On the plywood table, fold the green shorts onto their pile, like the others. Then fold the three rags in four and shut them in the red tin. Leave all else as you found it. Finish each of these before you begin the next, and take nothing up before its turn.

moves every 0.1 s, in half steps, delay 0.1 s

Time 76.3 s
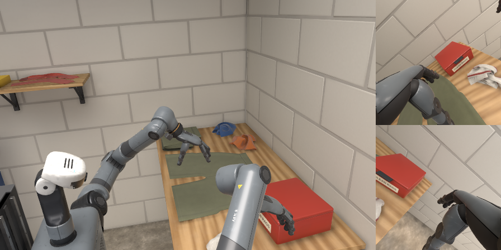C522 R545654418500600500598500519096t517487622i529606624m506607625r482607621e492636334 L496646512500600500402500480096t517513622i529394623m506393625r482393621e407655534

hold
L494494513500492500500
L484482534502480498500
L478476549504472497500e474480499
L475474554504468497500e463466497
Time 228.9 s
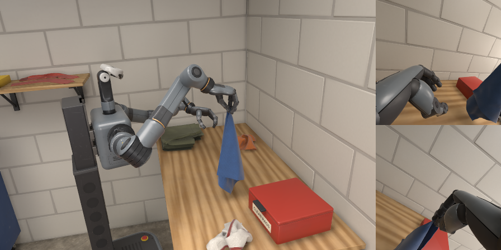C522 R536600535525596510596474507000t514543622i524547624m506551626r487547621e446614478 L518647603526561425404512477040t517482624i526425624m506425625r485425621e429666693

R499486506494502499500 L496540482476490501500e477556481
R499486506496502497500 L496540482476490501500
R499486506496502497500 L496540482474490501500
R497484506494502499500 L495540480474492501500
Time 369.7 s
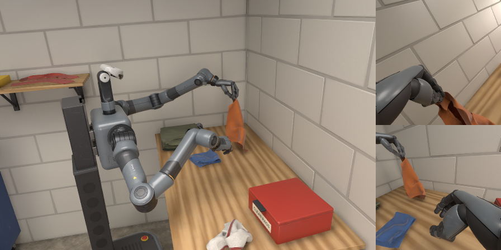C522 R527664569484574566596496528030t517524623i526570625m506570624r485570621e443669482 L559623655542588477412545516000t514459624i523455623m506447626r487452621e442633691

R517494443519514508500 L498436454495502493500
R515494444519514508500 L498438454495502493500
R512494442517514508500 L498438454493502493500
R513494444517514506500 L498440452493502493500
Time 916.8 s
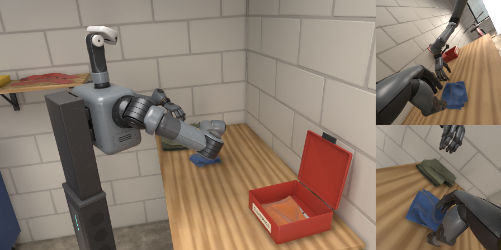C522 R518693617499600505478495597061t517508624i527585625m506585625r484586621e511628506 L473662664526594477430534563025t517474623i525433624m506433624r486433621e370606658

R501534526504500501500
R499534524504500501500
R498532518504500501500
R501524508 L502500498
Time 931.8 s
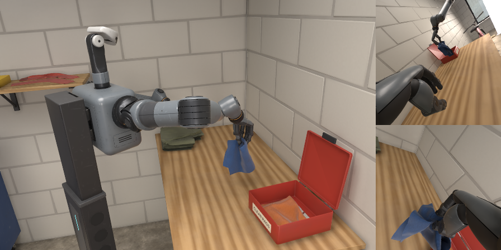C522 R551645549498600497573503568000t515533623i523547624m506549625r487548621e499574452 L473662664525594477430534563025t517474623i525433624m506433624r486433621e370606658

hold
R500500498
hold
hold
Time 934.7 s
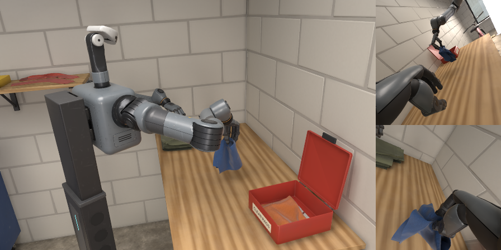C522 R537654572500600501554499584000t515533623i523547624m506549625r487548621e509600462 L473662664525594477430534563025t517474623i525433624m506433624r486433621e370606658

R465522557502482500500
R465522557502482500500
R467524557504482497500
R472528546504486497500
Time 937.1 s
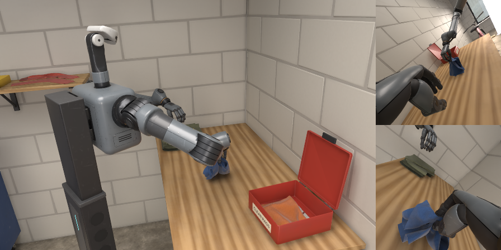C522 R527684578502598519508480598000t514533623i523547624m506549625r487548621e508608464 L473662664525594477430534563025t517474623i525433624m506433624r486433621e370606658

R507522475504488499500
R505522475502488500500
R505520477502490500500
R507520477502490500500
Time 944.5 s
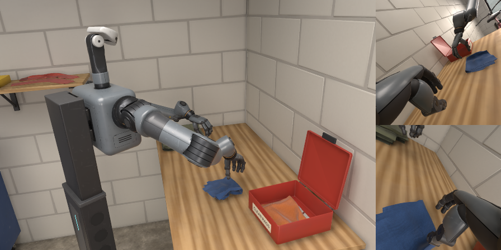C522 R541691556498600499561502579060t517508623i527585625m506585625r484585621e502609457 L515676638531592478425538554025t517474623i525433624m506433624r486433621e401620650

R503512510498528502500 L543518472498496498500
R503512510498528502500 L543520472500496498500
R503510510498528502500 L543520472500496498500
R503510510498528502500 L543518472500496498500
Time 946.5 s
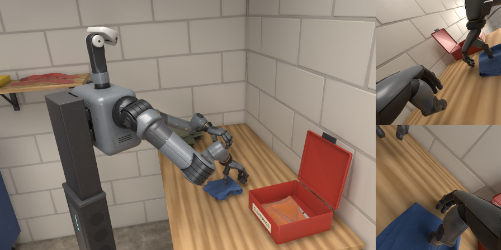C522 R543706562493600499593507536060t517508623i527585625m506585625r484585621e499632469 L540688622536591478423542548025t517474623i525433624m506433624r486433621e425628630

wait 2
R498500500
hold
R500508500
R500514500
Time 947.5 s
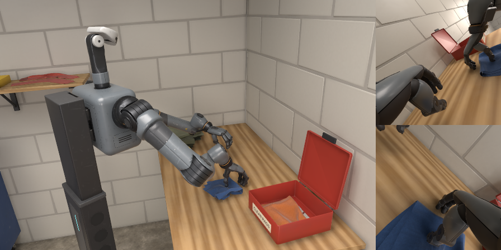C522 R543709562493600499593507536060t517508623i527585625m506585624r484585621e498633470 L539687622536591478423542548025t517474623i525433624m506433624r486433621e425628630

R498506500
hold
Rt500499500m500502501
R498506500
Rt500507500i500495500m500496500r500495500
R494506499t500506500m500495500
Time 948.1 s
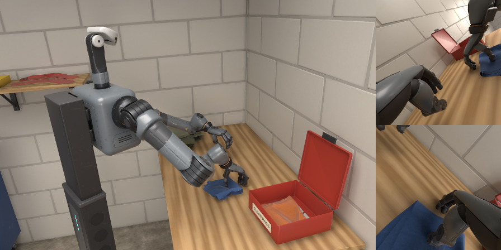C522 R543709562494600499593506536059t517509623i527584625m506585624r484584621e498633470 L539687622536591478423542548025t517474623i525433624m506433624r486433621e425628630

R492506497i500495500r500495500
R491506495499500504500t500504500i500495500m500495500r500495500
R491506495t500504500m500496500r500495500
R491506495t500504500m500496500r500495500
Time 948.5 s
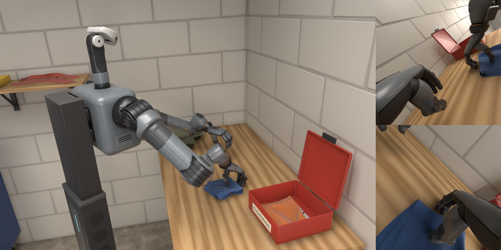C522 R542709562493600499593507536048t517515623i527580625m506578624r485578621e498633470 L539687622536591478423542548025t517474623i525433624m506433624r486433621e425628630

R491506495499500504500t500504500i500495500m500496500r500495500
R491506495t500504500m500496500r500496500
R491506493497500504500t500504500i500495500m500496500r500496500
R491506493t500504500i500495500m500496500r500496500
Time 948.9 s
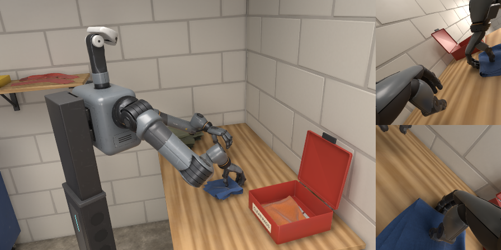C522 R541709561492600499593508536040t517520623i526578625m506574624r485572621e498633469 L540687622536591478423542548025t517474623i525433624m506433624r486433621e425628630

R491506495t500504500m500496500r500496500
R491506495i500495500m500496500r500496500
R491504493t500504500i500495500m500496500r500496500
R491504493i500495500m500496500r500496500e501494496
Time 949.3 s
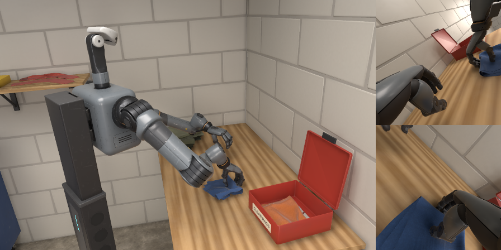C522 R539709561491600498593509536031t517524623i526574625m506569624r486568621e497633468 L540687622536591478423542548025t517474623i525433624m506433624r486433621e425628630

R491504495t500504500i499495500m500496500r500496500e502494498
R492504497t500504500i499495500m500496500r500496500
R494502497499500504500t500504500i499494500m500496500r500496500
R494502497t500503500i499494500m500496500r500496500
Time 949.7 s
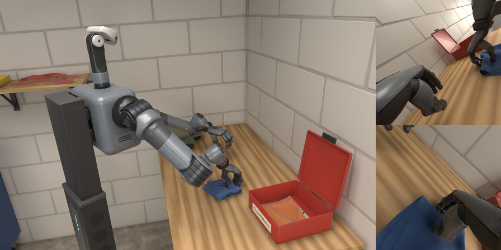C522 R538709560490599498593510536022t517528623i525568625m506564624r486563621e497632468 L540687622536591478423542548025t517474623i525433624m506433624r486433621e425628630

R494502497t500504500i499494499m500496500r500495500
Rt500504500i499494499m500496500r500495500
R496502499t500504500i499494500m500496500r500495500
Rt500505500m500495500r500495500
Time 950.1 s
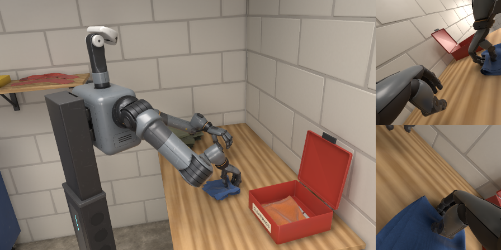C522 R537709559489599497593511536013t517532624i525561625m506560624r486558621e497632468 L540687622536591478423542548025t517474623i525433624m506433624r486433621e425628630

R498500500500500502500t500505500i500496500m500495500r500495500
Rt500505500i499494500m500495500r500495500
Rt500506500i499494500m500494500r500495500
Rt500507499i499493499m500494499r500495500
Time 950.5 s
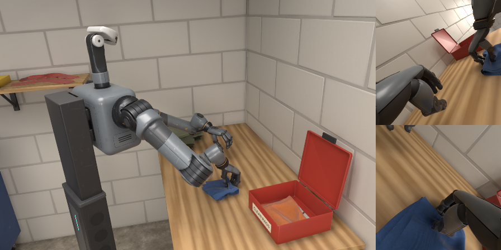C522 R537709560489599497593512536006t517534624i524557626m506556625r487552621e497632468 L540687622536591478423542548025t517474623i525433624m506433624r486433621e425628630

R498502500t500503499i499492499m500493499r500496500
Ri499492499m500495499
Rt501505499m500497499
Rt502521494i499490496m500494497
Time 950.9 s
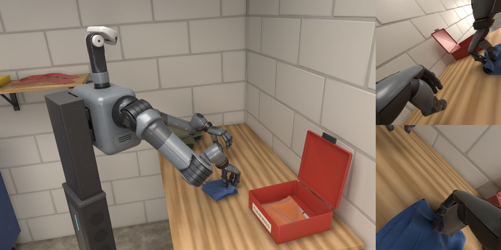C522 R537709560489599497593511536004t516532625i524552625m506553626r487549621e497632468 L540687622536591478423542548025t517474623i525433624m506433624r486433621e425628630

Rt505536485i499483491m500490494
Rt507545476i498476487m500486492
hold
R500504498i498477488
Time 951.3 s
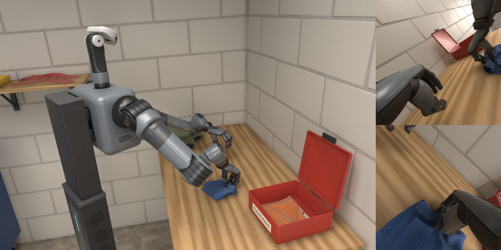C522 R537709560489599497593511536000t516537624i524552625m506554626r487548621e497632468 L540687622536591478423542548025t517474623i525433624m506433624r486433621e425628630

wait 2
R498504498
hold
R498494498
R496484499
R496476499
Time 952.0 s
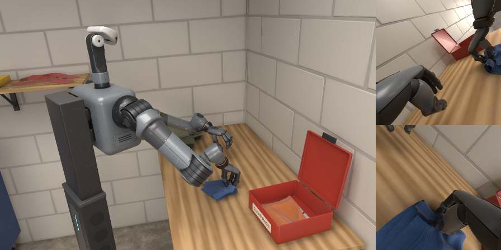C522 R536707559488599497593512536000t515538624i524552625m506554626r487548621e498631467 L540688622536591478423542548025t517474623i525433624m506433624r486433621e425628630

R496474499
R496472499500500498500
R496472499499500496500
R496472499499500496500
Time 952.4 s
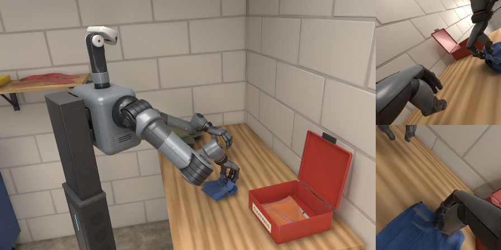C522 R536702559490599497593510536000t515538624i524552625m506554626r487548621e498629465 L540687622536591478423542548025t517474623i525433624m506433624r486433621e425628630

R494472497499500496500
R494472497499500496500
R494474499499500496500
R496482499
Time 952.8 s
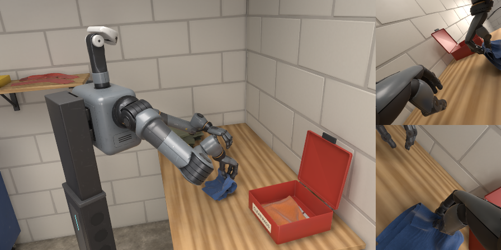C522 R535696559493600497593508535000t515538624i524552625m506554626r487548621e498627463 L540687622536591478423542548025t517474623i525433624m506433624r486433621e425628630

hold
hold
hold
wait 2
R494480497e505484491 L488492504500498500500
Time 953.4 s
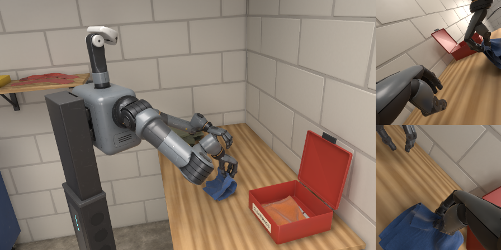C522 R534695558493600497593508535000t515538624i524552625m506554626r487548621e498627463 L540687622536591478423542548025t517474623i525433624m506433624r486433621e425628630

R487460492e506474485 L479484507
R483452490e504474481 L471482510500496500500
R481454491e502478484 L471482510500496502500
R485454490500502500500e504474483 L471482510500496502500
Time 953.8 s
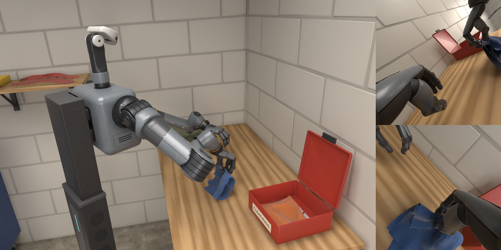C522 R531686557493600497593507535000t515538624i524552625m506554626r487548621e499621460 L534684624536591479421541546025t517474623i525433624m506433624r486433621e417627638

R484454488 L475482507
R484454488 L477484507500498500500
R486454488 L475482507500496502500
R502452486500502500500 L469482508500496502500
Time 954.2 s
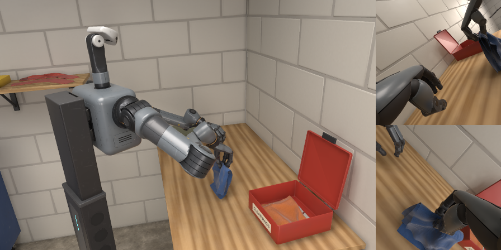C522 R528676554493600497593507535000t515538624i524552625m506554626r487548621e499615456 L529680626535591481420540544025t517474623i525433624m506433624r486433621e410624644

R520452483 L463480507500496502500
R528450482498502502500 L461482507500496502500
R528450482498502502500 L463484509500496502500
R528450482500502500500 L463484509500496502500
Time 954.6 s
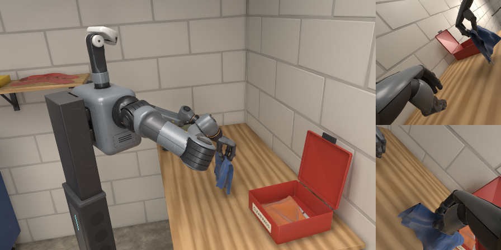C522 R533665550492600497594508533000t515538624i524552625m506554626r487548621e500606453 L521676628535592482418539542025t517474623i525433624m506433624r486433621e402620650

R528450482500504500500e503446490 L463482509500496502500
R528450482 L463482507501496504500
R530452482498502502500 L463484507501496504500
R533466475498502502500 L469484506500496502500
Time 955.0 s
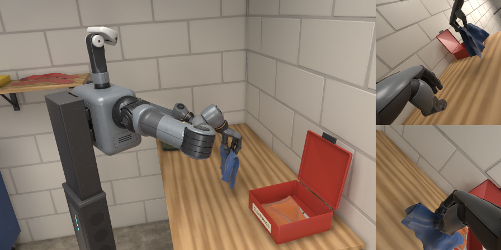C522 R539655546492600497595509531000t515538624i524552625m506554626r487548621e500595451 L513673630534593484416537539025t517474623i525433624m506433624r486433621e394615655

R538478471 L473488506500496502500
R540484468500502500500 L474488505
R542484468500504500500 L474488505502498502500
R540484468 L476488505502496502500
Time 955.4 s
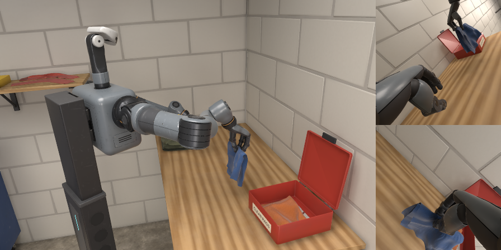C522 R547651540491600497595510529000t515538624i524552625m506554626r487548621e498586448 L507670631533593486415536537025t517474623i525433624m506433624r486433621e388611657

R540484468500502500500 L476488505501496504500
R540484468500502502500e492476497 L474490505
R538484469 L476490505500498502500
R524490481498502500500 L484492502
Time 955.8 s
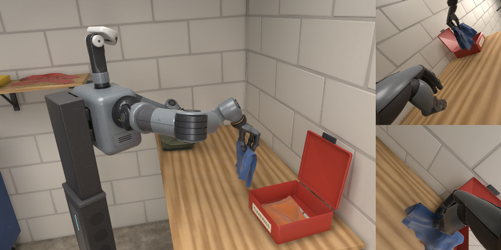C522 R556647533490599497595511528000t515538624i524552625m506554626r487548621e495582447 L502668632532594487413534535025t517474623i525433624m506433624r486433621e384606659

hold
L500500500
hold
hold
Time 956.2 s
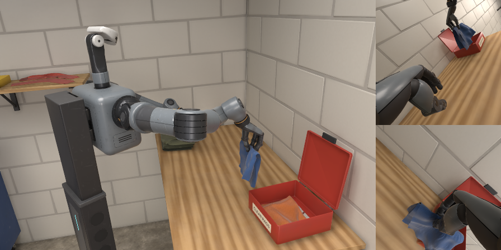C522 R557647532490599496596511527000t515538624i524552625m506554626r487548621e495581447 L501667632532594487413534535025t517474623i525433624m506433624r486433621e383605659

hold
hold
hold
hold
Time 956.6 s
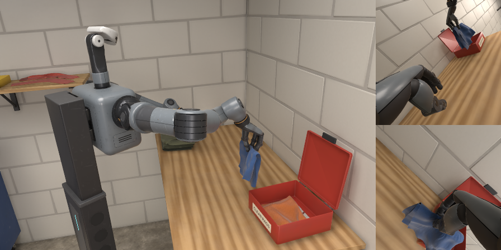C522 R557647532490599496596511527000t515538624i524552625m506554626r487548621e495581447 L501667632532594487413534535025t517474623i525433624m506433624r486433621e383605659

hold
hold
hold
hold
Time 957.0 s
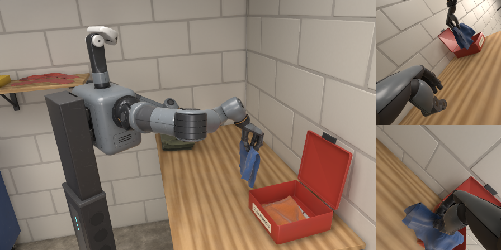C522 R557647532490599496596511527000t515538624i524552625m506554626r487548621e496581447 L501667632532594487413534535025t517474623i525433624m506433624r486433621e383605659

hold
hold
hold
hold
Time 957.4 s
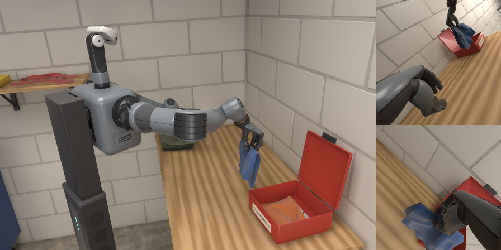C522 R557647532490599496596511527000t515538624i524552625m506554626r487548621e495581447 L501667632532594487413534535025t517474623i525433624m506433624r486433621e383605659

hold
hold
hold
hold
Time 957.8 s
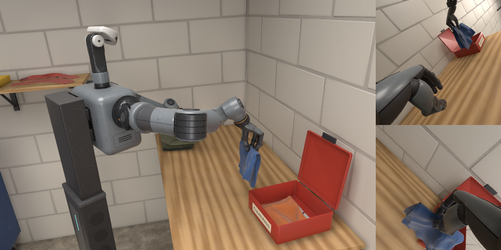C522 R557647532490599496596511527000t515538624i524552625m506554626r487548621e495581447 L501667632532594487413534535025t517474623i525433624m506433624r486433621e383605659

hold
hold
hold
hold
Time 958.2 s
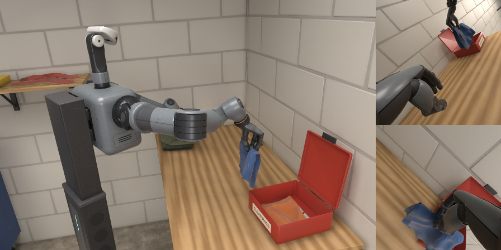C522 R557647532490599497596511527000t515538624i524552625m506554626r487548621e495581447 L501667632532594487413534535025t517474623i525433624m506433624r486433621e383605659

hold
hold
hold
R513496480500496500500
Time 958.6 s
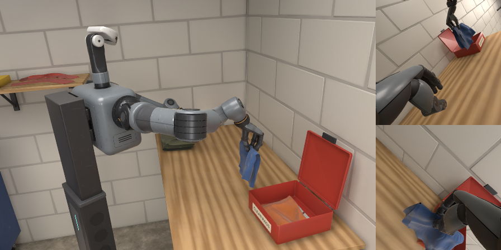C522 R557647532490599496596511527000t515538624i524552625m506554626r487548621e495581447 L501667632532594487413534535025t517474623i525433624m506433624r486433621e383605659

R525494462500490500500
R530494452500490500500
R532492451500490500500
R532492453500490500500
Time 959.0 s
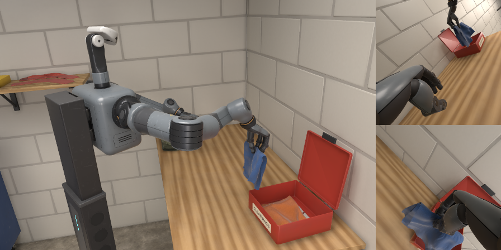C522 R563645523490599496593511534000t515538624i524552625m506554626r487548621e491588443 L501667632532594487413534535025t517474623i525433624m506433624r486433621e383605659

R530492456500490500500
R530492456500490500500
R530494456500490500500 L498500502
R526500452500490500500e491508493
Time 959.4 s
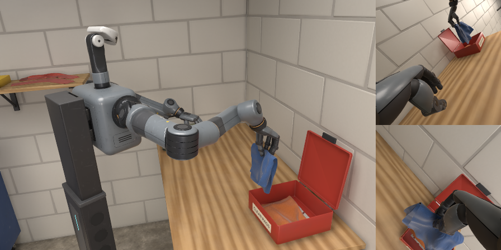C522 R570644513490599496591511541000t515538623i524552625m506554626r487548621e488592440 L501667632532594487413534535025t517474623i525433624m506433624r486433621e383605659

R523506448500492498500e489508491
R521508449498492498500
R521508447498492500500 L500500498
R521510449500492500500
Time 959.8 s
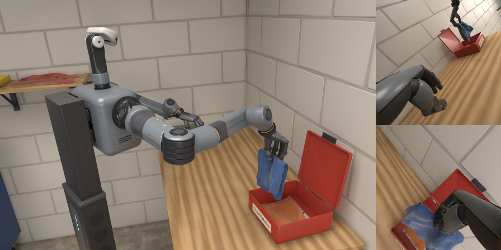C522 R574645502491599494588511547000t515538623i524552625m506554626r487548621e485594439 L501667632532594487413534535025t517474623i525433624m506433624r486433621e383606659

R520514453500494500500 L500500500
R512526468500496500500
R502542486
R496550497500498500500
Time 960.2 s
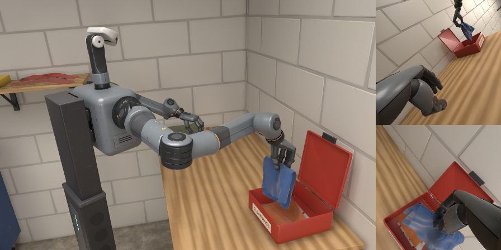C522 R577651495491599495586511550000t515538623i524552625m506554626r487548621e484597438 L501667632532594487413534535025t517474623i525433624m506433624r486433621e383606659

R496552499
R497550496500498498500e498506500
R495548495
R497530496
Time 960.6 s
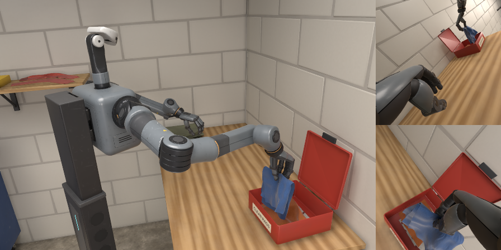C522 R576662494492599494585510551000t515538623i524552625m506554626r487548621e483599438 L501667632532594487413534535025t517474623i525433624m506433624r486433621e383605659

R498510498 L500500498
R500498500500500500500
hold
hold
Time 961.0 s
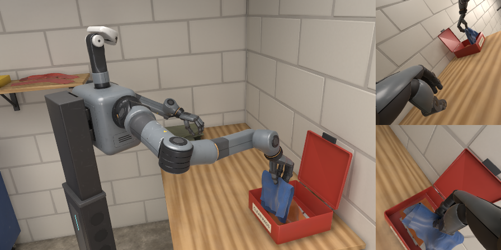C522 R576664494491599494585510551000t515538623i524552625m506554626r487548621e483600438 L501667632532594487413534535025t517474623i525433624m506433624r486433621e383605659

hold
hold
hold
hold
hold
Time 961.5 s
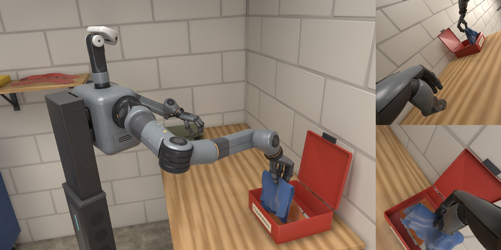C522 R576664494491599494585510551000t515538623i524552625m506554626r487548621e483600438 L501667632532594487413534535025t517474623i525433624m506433624r486433621e383605659

hold
hold
hold
hold
R494514499
